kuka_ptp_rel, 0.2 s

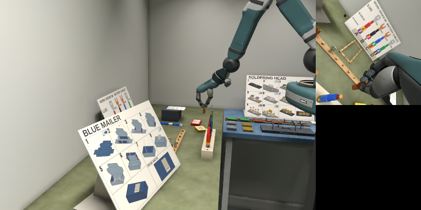R joints 29 28 133 -20 -20, 466 -220 1016, -4 -21 -98, 97 -23 1, 0, tips 16 40 124, 24 54 125, 6 51 125. Torso joints 778. Base. Camera 657 1064 1339, 3 -97 -25, -100 -3 0

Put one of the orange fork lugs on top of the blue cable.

PTP_REL {A1 -0.62, A2 -3.47, A3 4.39, A4 -0.95, A5 0.38}
